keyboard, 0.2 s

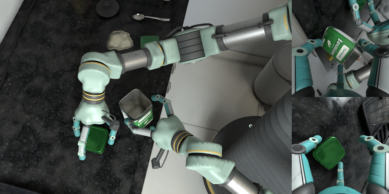R -169 844 223, -15 79 -60, -94 -31 -17, 105, tips 0 -61 146, 52 30 147, -52 30 147. L -5 803 288, -57 55 61, -82 -42 -39, 101, tips 0 59 147, 51 -29 146, -50 -29 146. Camera 880, -1 92 40, 100 1 0

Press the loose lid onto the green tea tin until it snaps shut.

R> f1 z4 L> f1
